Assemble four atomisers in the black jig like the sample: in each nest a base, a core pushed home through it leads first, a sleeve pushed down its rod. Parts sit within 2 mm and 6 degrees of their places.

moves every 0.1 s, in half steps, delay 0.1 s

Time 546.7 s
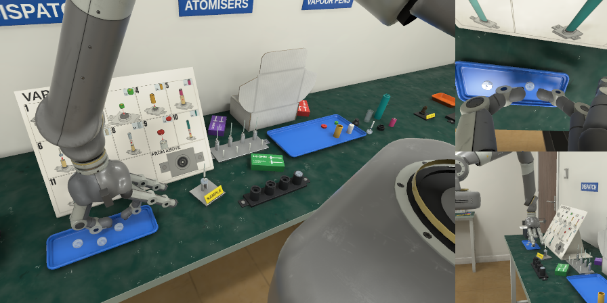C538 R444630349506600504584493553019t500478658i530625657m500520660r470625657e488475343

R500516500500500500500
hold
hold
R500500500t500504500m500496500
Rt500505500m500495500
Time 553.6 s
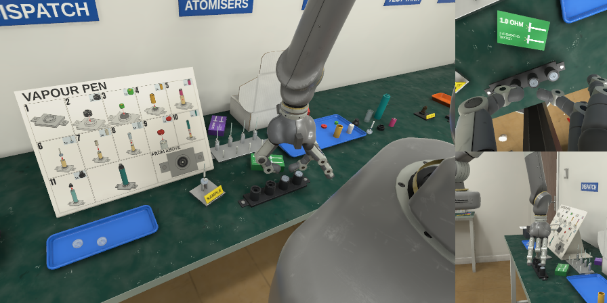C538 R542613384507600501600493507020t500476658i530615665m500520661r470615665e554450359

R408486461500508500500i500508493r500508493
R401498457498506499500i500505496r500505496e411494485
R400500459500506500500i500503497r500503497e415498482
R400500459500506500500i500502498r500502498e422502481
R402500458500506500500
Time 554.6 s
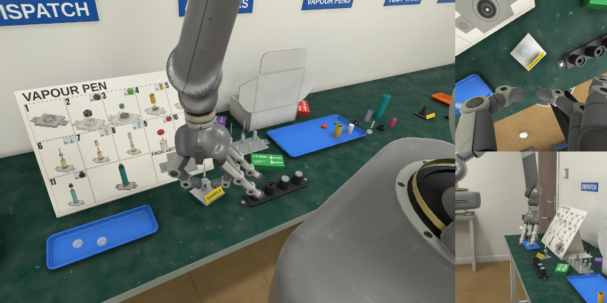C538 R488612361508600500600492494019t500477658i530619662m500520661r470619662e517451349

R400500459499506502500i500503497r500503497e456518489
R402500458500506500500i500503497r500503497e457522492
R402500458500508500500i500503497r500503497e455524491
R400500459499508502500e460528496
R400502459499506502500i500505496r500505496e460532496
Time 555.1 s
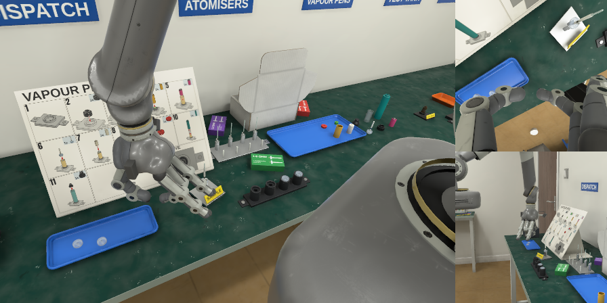C538 R461612349507600499599493487019t500477658i530615665m500520661r470615665e505457346

R402504458500506500500i500506495r500506495e461540498
R406510460502508501500e456542494
R424532469i500505496r500505496e451548491
R444552477499502502500i500505496r500505496e451552491
R472552488i500505496r500505496e464544496
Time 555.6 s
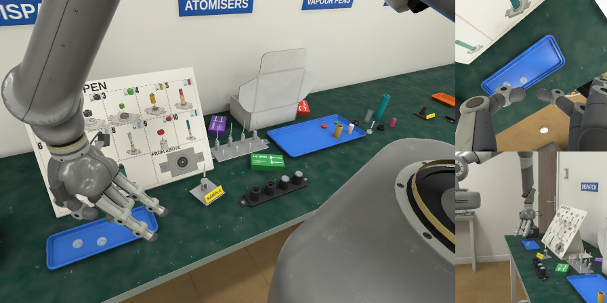C538 R438618340508600499598492482019t500477658i530621660m500520661r470621660e492470344

R491538496i500504497r500504497e480528499
R500518500e493512501
Re500502500
hold
R502500501
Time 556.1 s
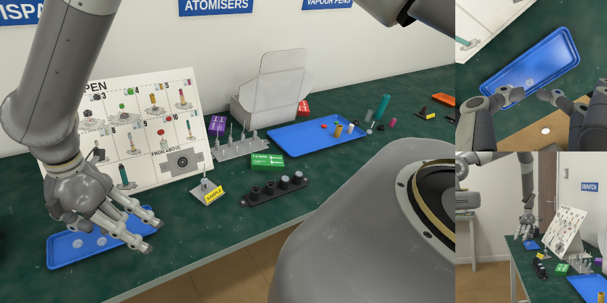C538 R437623339507600499598493482019t500477658i530624658m500520661r470624658e489474344

hold
hold
R500520500
R500538500
R500542500
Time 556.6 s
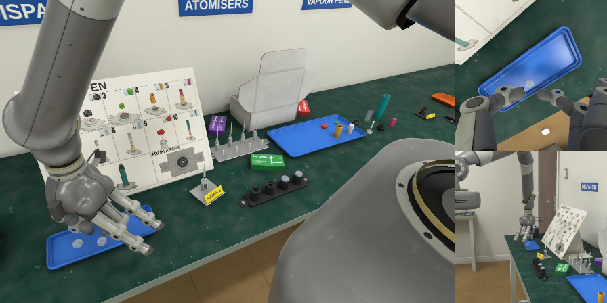C538 R437628339507600498598493482019t500477658i530624658m500520661r470624658e488477345

R499532502
R502518501
hold
R500500500
Rt500504500m500495500
Rt500505500m500494500
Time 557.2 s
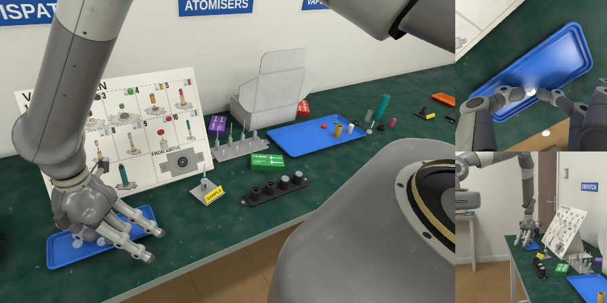C538 R437632339507600499598493482018t500478658i530624658m500519661r470624658e486480345

R500502500t500505500
Rt500504499m500494499
Rt500500499m500497498
Rt500501498i500498502m500496497r500498502
Ri500496504r500496503
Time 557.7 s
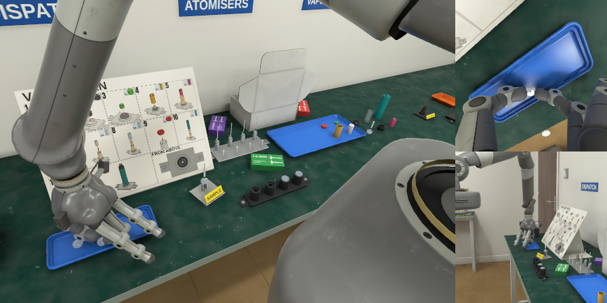C538 R437632339507600499598493482012t500480658i530623658m500515661r470623658e486481345

Rt500501499i500495504r500495504
Ri500495504m500497499r500496503
Ri500496503r500494505
Ri500495503r500494505
R500498500
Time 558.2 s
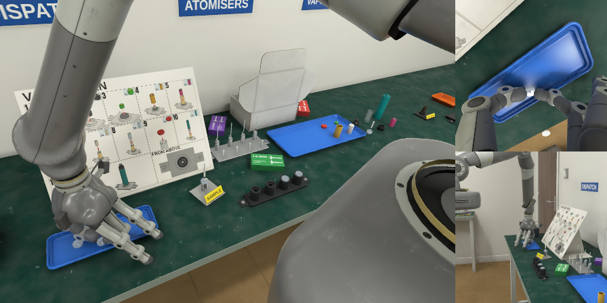C538 R437632339507600499598493482012t500480658i530616664m500515660r470616665e486481345

R500486500i500495503r500499500
R502472501
R510450503
R521434508i500498501r500497502
R548438520500498500500
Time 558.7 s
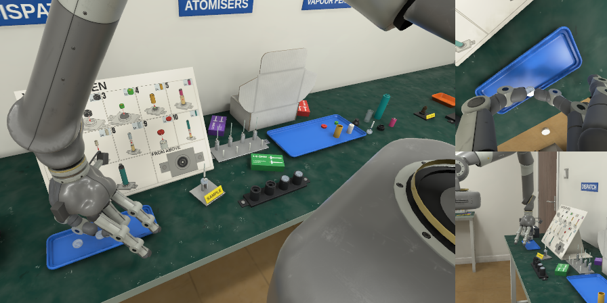C538 R439622340507600499598493482012t500480658i530611667m500515660r470614665e491472345

R574454530
R590476538498498499500
R596494541498496499500
R600502541
R598500540501498498500
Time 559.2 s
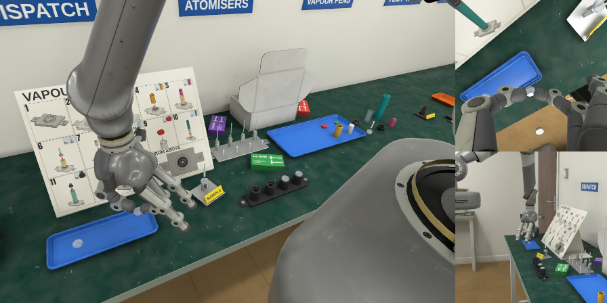C538 R463616350506600499599493485012t500480658i530610667m500515660r470610668e507461351

R598500540501496498500
R598500540
R597500539498498499500
R598500540
R598500540501498498500
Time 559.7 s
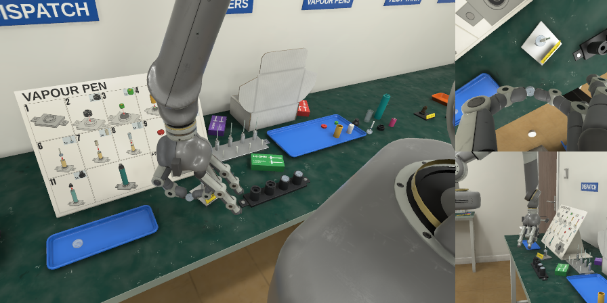C538 R490616362507600499599493487012t500480658i530610667m500515660r470610668e523456356

R598500540501496498500
R598500540e561488512
R598500540500498500500e564490511
R598500542500496500500
R597500539
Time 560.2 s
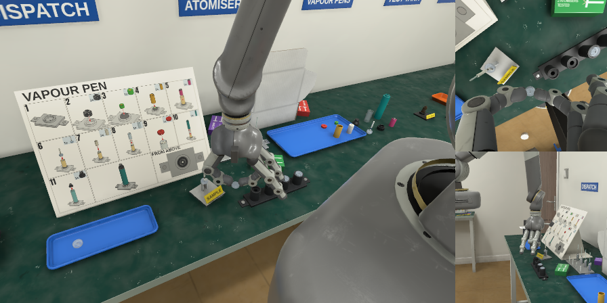C538 R514616372507600499599493490012t500480658i530610667m500515660r470610668e537454359

R593500537501498498500
R586502534501498498500
R561514526500498500500
R535528515
R513528506
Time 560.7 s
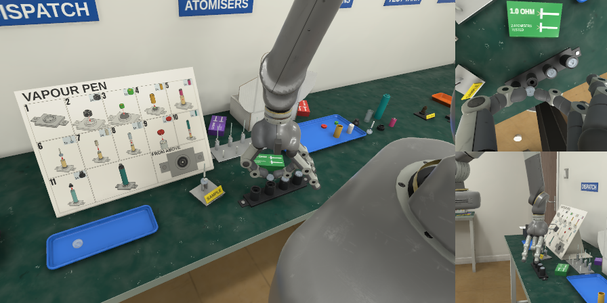C538 R536619381507600499599493493012t500480658i530610667m500515660r470610668e556456363

R502520501
R498510499
R500506500
hold
hold
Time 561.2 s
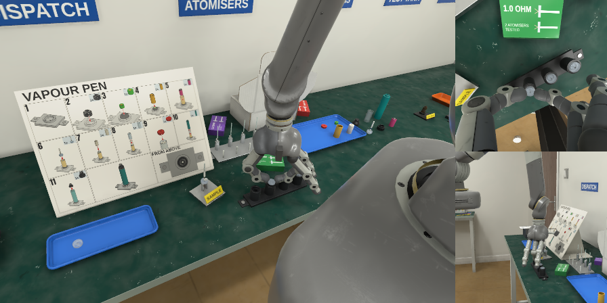C538 R537623381507600499599493492012t500480658i530610667m500515660r470610668e554459365

hold
R500500500
R499502502
R498506499
R498508499
R500506500
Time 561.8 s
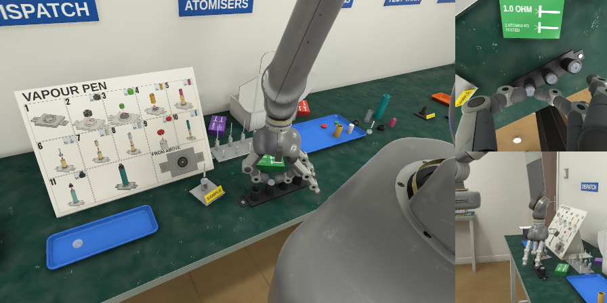C538 R536623381507600499599493492012t500480658i530610667m500515660r470610668e553460365

R502504501m500498499
Rt500501500m500499500
Rt500499500m500501500
Rt500497500m500502500
Rt500496500m500504500
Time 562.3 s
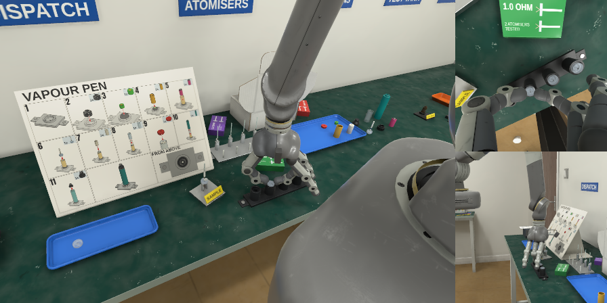C538 R536624381507600499599493492012t500480657i530610667m500515661r470610668e553460366

hold
Rt500497501
Rt500497501
hold
Rt500497501
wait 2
R498482499503500499500
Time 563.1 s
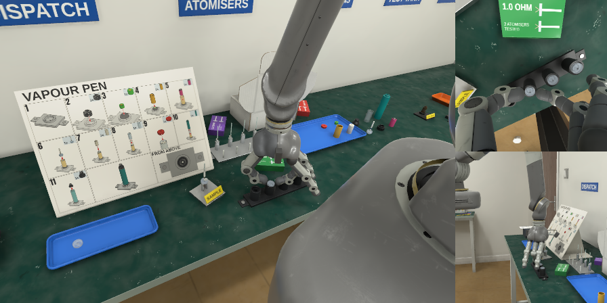C538 R537624381507600499599493492020t500476657i530610667m500519661r470610668e553460366

R495460497506500501500t500498502
R475446488509498500500t500502501i500506496m500501500r500506496
R453444479512496499500t500503500i500509494r500510493
R429462472512490499500i500511492r500511492e419460455
R416486467512486499500i500508494r500508493e419484469
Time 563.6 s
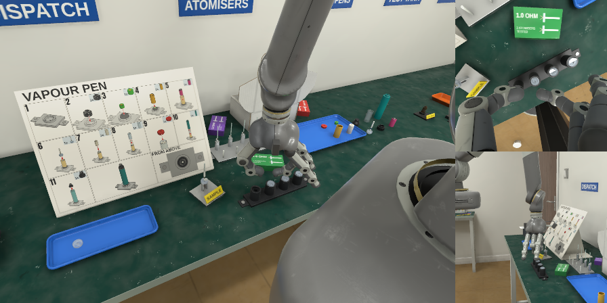C538 R529612378507599508600494494020t500476658i530616663m500520661r470618663e540447355

R410498464512486499500i500506495m500500499r500505496e417496474
R407500463513486500500i500504497r500503497e427502477
R402500463513486500500r500505496e438508480
R402500460511486501500e442510482
R399500461509486500500e441510480
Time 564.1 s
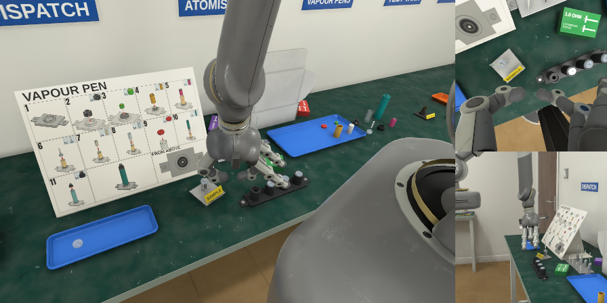C538 R506612369506598519600493506019t500477658i530624657m500520660r470622660e524448350

R399500461508486502500r500501499e440512477
R399500461505486503500e443512476
R399500461502486501500e447512476
R400500464498486499500e454516480
R398500463496486500500e462518488
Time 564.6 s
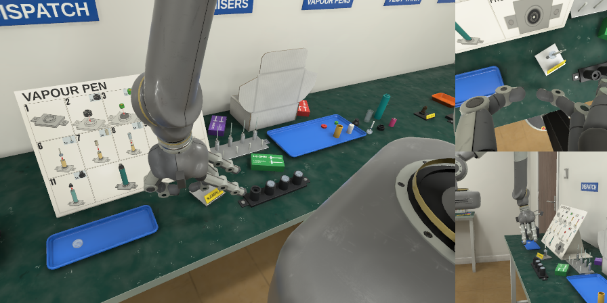C538 R476612357502597525598493520019t500477658i530624657m500520660r470625657e505452342

R400500464494486499500e470524498
R400500464492484498500e476530508
R400500464487484498500
R398500463487486498500
R400502464487484496500e478554522
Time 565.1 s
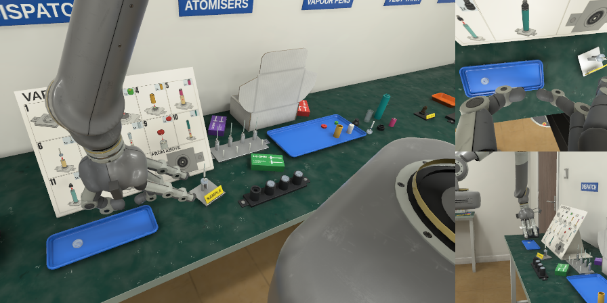C538 R448612347501598517594492534019t500477658i530624657m500520660r470625657e498461344

R402504464487480496500e477568529
R416522472487486496500
R436546480488494496500
R460554487490498497500
R480544495494500499500
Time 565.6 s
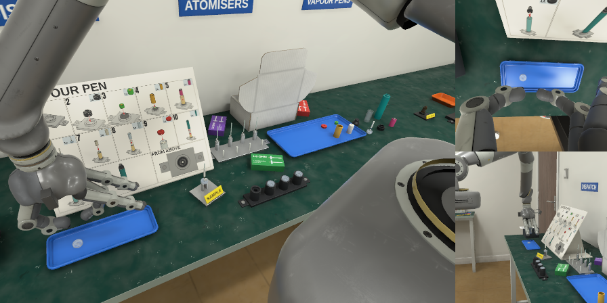C538 R426619338506600506588492546019t500477658i530624657m500520660r470625657e489481349

R496526500496500500500
R502510501
hold
hold
R500520500
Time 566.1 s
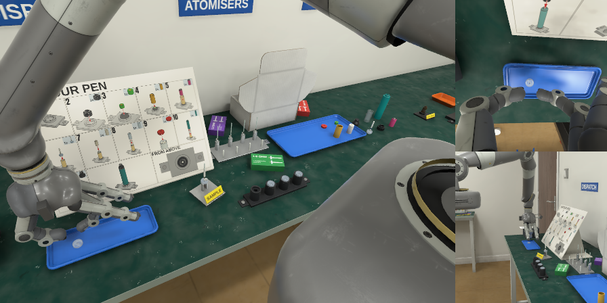C538 R425624338506600503588493546019t500477658i530624657m500520660r470625657e489485350

R500538500
R501542498
R502532501
R502518501
hold
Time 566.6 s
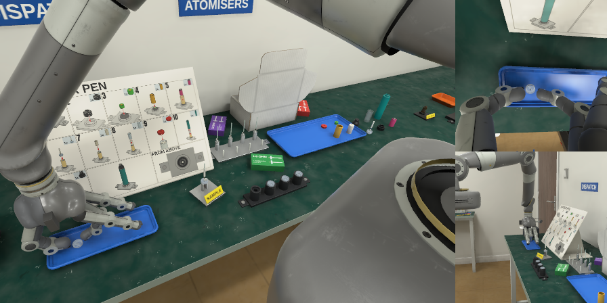C538 R425632338506600503588493546019t500477658i530624657m500520660r470625657e486491350

hold
Rt500504500m500496500
R500500500t500505500m500495500
Rt500505500
Rt500504500m500495500
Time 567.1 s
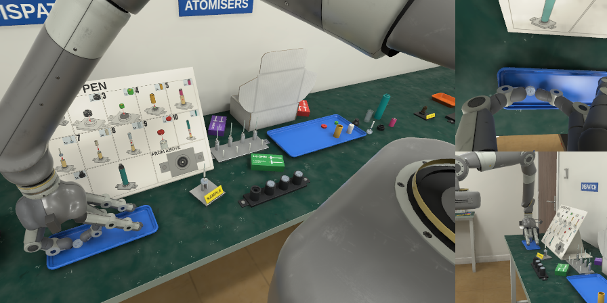C538 R425632338506600503588493546012t500481658i530624657m500516660r470625657e486491350

Rt500500499m500499499
Ri500496504m500497498r500496503
Ri500494505r500494505
Rt500502499i500493506m500496499r500493506
Ri500495504r500492506
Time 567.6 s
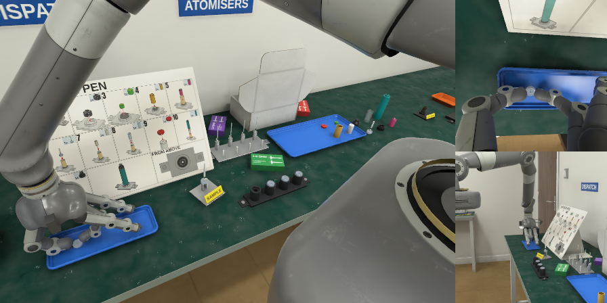C538 R425632338506600503588493546012t500480658i530619662m500515660r470620661e486491350

Ri500495504m500497499r500493506
hold
R500498500i500497502r500496502
R500488500r500502498
R500472500i500498501r500503498
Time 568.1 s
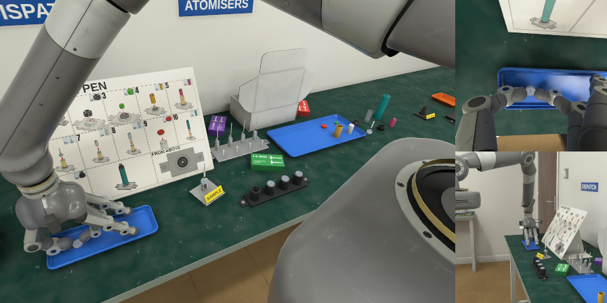C538 R425631338506600503588493546012t500481658i530614666m500515660r470612667e487490350

R500448500i500497502r500499501
R502426501
R510410507r500499500
R520404514r500500499
R539414529r500500499
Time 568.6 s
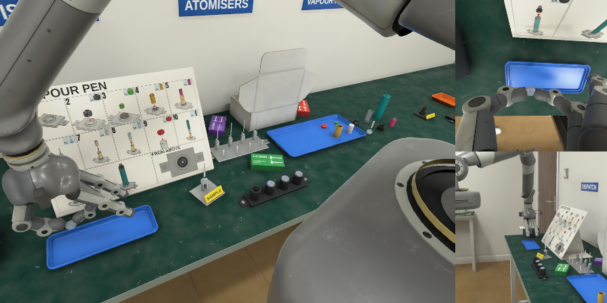C538 R427611339506600504588493546012t500481658i530611668m500515660r470612667e494475350

R560434545i500499500r500498501
R576460558498502499500
R583482562
R588496561501502498500
R591500559501502498500
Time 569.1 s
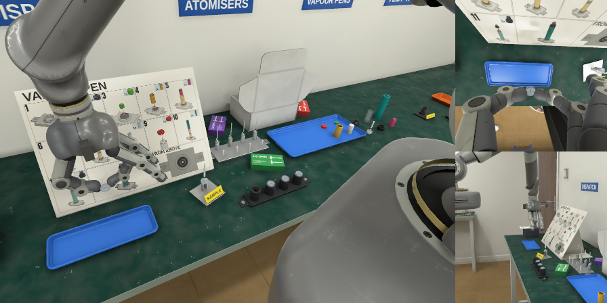C538 R447601354506600504589493545012t500481658i530610668m500515660r470611667e513462356

R592500553e573484525
R596500550
R598500546
R598500540499502497500
R599500534
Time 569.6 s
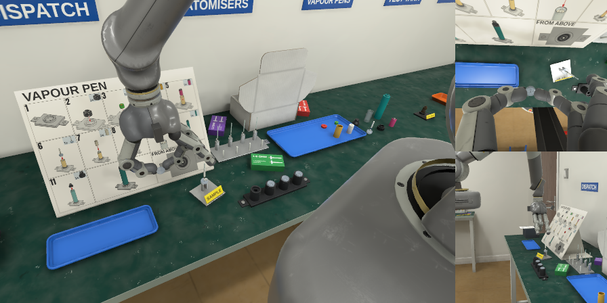C538 R470601366506600503589493545012t500481658i530610668m500515660r470610667e529458360

R602500528500502500500
R605500523500502500500
R606500519
R606500515
R605504510501502498500
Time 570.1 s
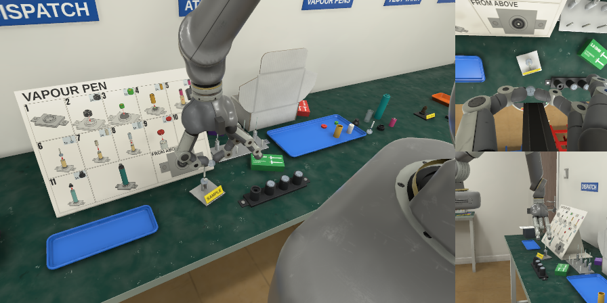C538 R502601374506600503590493543012t500481658i530610668m500515660r470610667e552451359

R604516507
R596532505498502499500e556508503
R573556505e536530522
R551574505500500500500e509546536
R526570502e491546536
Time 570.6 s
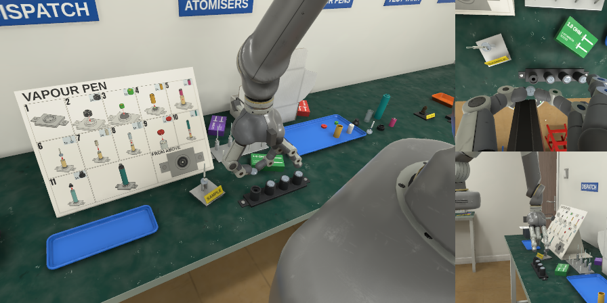C538 R524613376506600502590494543012t500481658i530610668m500515660r470610667e563455362

R509554500e486540529
R503534499
R500520500
R499512502
R500508500
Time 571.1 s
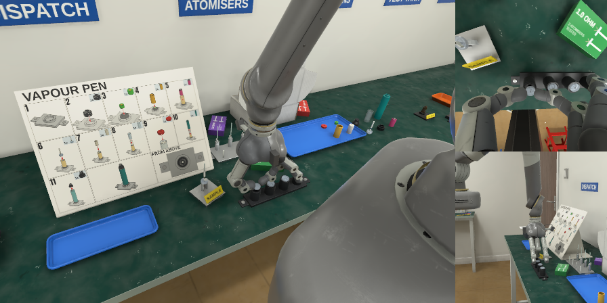C538 R526622376506600503590493543012t500481658i530610668m500515660r470610667e560463367

hold
hold
hold
R497500501
R497502501
R497504501
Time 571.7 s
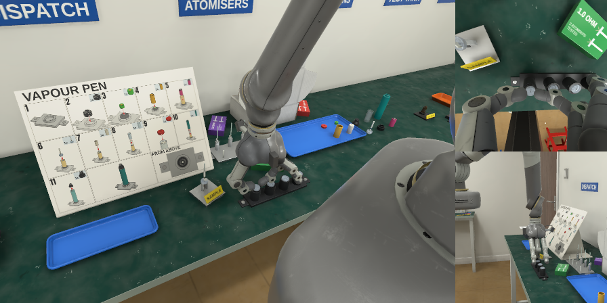C538 R525623376506600503590493543012t500481658i530610668m500515660r470610667e560463367

R500506500
R500506500
R500504500t500501499
Rt500501500m500499500
Rt500499500m500501500
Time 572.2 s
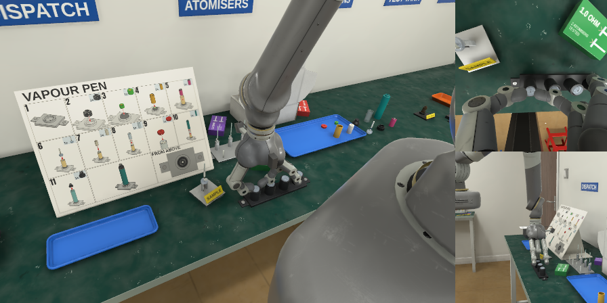C538 R525624376506600503590493542012t500481658i530610668m500515660r470610667e559464368

Rt500498500m500502500
Rt500496500m500504500
hold
Rt500496500
hold
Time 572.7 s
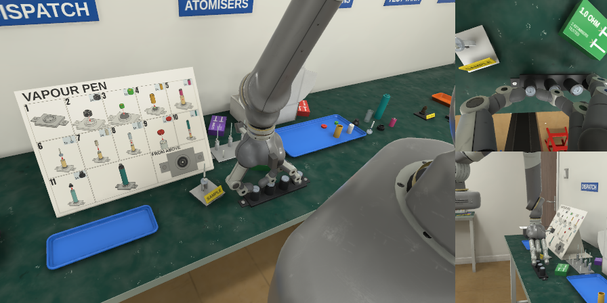C538 R525624376506600503590493542018t500478658i530610668m500519661r470610667e559464368

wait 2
Rt500501501i500503498m500501500r500503498
Rt500501500i500508494r500508494
Rt500502500i500510493r500510493
R500498500i500509494r500509493
R500482500i500506496
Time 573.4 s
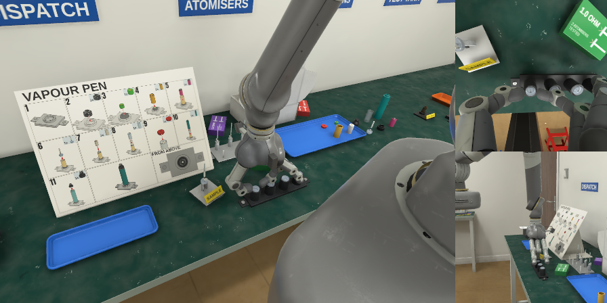C538 R525624376506600503590493543020t500477658i530620661m500520661r470620661e559464368

R502466501502500501500r500503498
R501462503510500507500i500502498r500503498e514462476
R500468504517500515500i500502498e536470478
R502474505520500519500r500501499e569490483
R501478507522500518500e587506487
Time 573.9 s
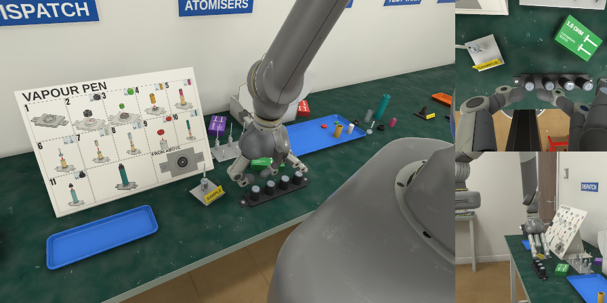C538 R525615377498599513591496542019t500478658i530623658m500520661r470624658e568457363

R499484506519500516500i500501499e572510489
R497488505513498511500e548508493
R498494504506498505500e526506497
R500500500503500504500
hold
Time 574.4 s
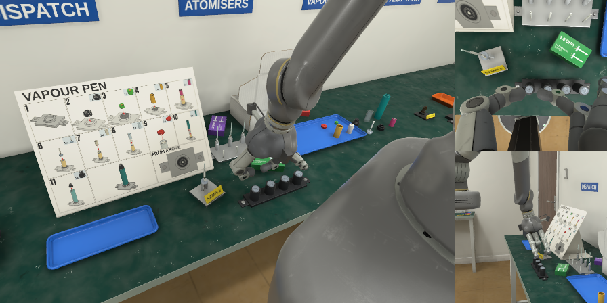C538 R525613378489597523590500543019t500478658i530624657m500520661r470624657e579459361

R500500500
hold
Rt500493507m500507506
Rt500476517m500527517
Rt500450521m500552519
Rt500439513m500561511
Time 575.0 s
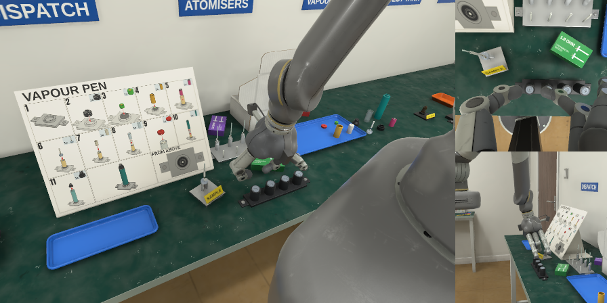C538 R525613378489597524590500543063t500458674i530624657m500545677r470624657e580459361

Rt500453504
Rt500473497m500524497
Rt500487496m500508498
hold
R500496500t500499498m500497499
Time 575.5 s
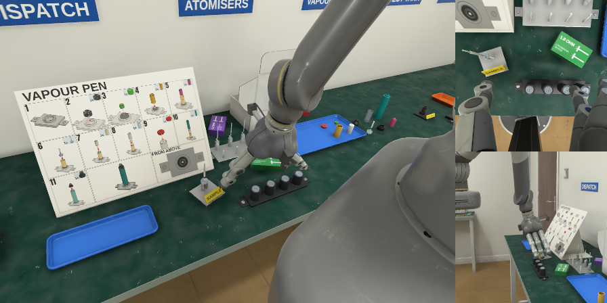C538 R525613378489597524590500543152t500410677i530624657m500590679r470624657e580459361

R500480500502500501500t500510499m500489500
R501460503505500503500m500489499
R506450514508502502500t500511499m500489499
R511450528510506503500t500508499m500489499
R513464538509514504500t500508500m500488500
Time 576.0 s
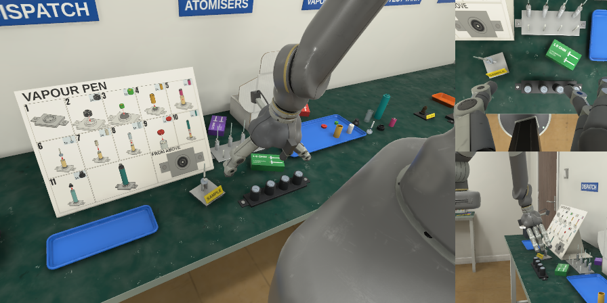C538 R526604381488595528591499541132t500421676i530624657m500576678r470624657e580452356

R512482539510522503500t500506500m500487500
R514494547511526501500t500506500m500487500
R514498556511526501500t500507499m500487500e512520512
R510500561511526501500t500508499m500487500
R506502559509528500500t500509500m500487501
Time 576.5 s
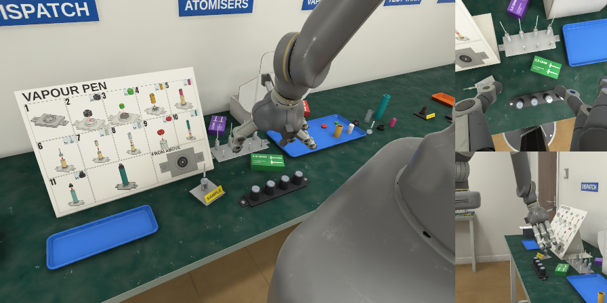C538 R530600396494591540598498518101t500431676i530624657m500555678r470624657e582452355

R498500557505528498500t500509500m500487500
R494500557504526497500t500510500m500488500
R488500556502526496500t500510500m500488500e459512520
R482498554500526496500t500510500m500488500e454512520
R476498553496526496500t500510500m500488500e450512520
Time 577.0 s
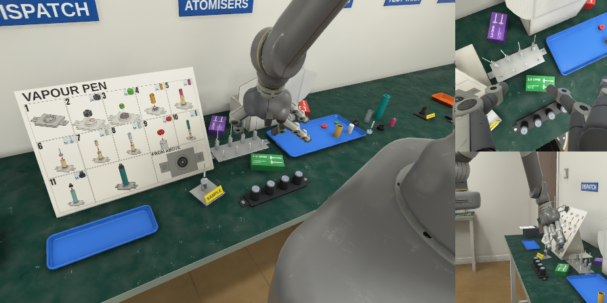C538 R528600410505590542600497495073t500443676i530624657m500539678r470624657e575454359

R470498552493528496500t500512500m500488500e451516522
R463500551492528498500t500512500m500488500e456524525
R460500549489526499500t500512500m500488500e462530526
R454500548487526500500t500512500m500489500e466538528
R450498547486526502500t500512500m500495500
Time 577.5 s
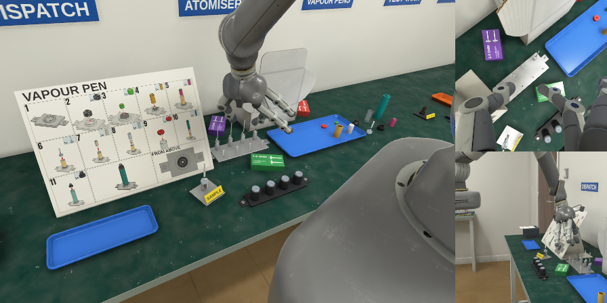C538 R518600425518594530594492467037t500460676i530624657m500520678r470624657e561462367

R456500539485524504500t500512500m500495500
R467502530485520504500t500512500
R479506519487512505500t500512500m500498500
R488512510490504506500t500512500
R496512504493500505500t500501500i500499501m500497499r500499500
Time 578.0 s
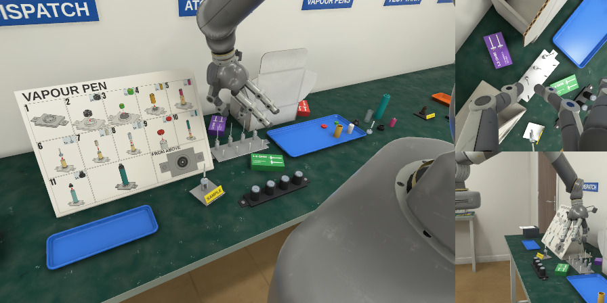C538 R509601432519597515589490455018t500474676i530624657m500516678r470624657e556471372

R501508503494500504500t500501499i500494505m500495498r500495504
Rt500502500i500501500m500499500r500501499
Rt500505499i500499501m500497499r500499501
Ri500496503r500496504
Rt500502500i500502498m500503500r500502499
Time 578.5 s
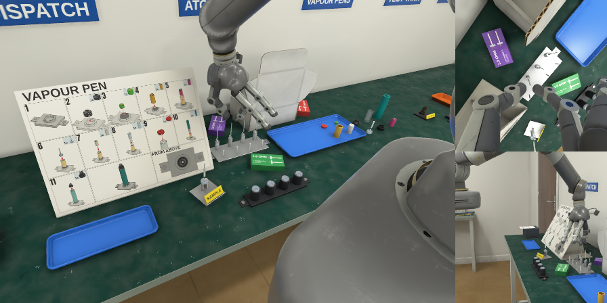C538 R509603432516598511589490455010t500479675i530623658m500512677r470623658e558475373

R500502500i500502498m500501500r500502498
R500514500t500501500i500504496m500504501r500503497
R500528500i500501500m500498500
R500542500i500496503r500500499
R500550500i500495504r500499501
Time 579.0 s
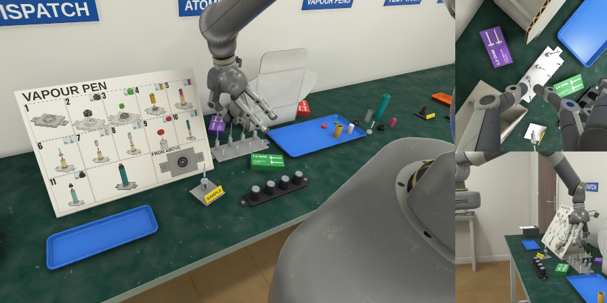C538 R509608432517598511589490455009t500481675i530623658m500513677r470620661e557478375

R500542500t500501501i500501499m500503501r500503497
R500528500r500507494
R500514500m500503501r500505496
Rr500505496
Rr500503497
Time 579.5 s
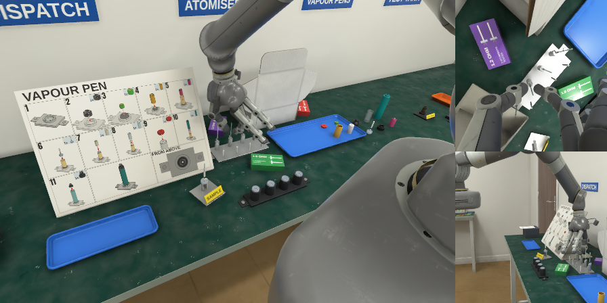C538 R509615432516598512589490455010t500482676i530624657m500515678r470623658e555483376

Rt500504500m500497500
R500500500t500506500m500495500
Rm500495500r500502498
Rt500506500m500495500
Rt500502499m500498499
Rt500503498i500497503m500496498r500501499
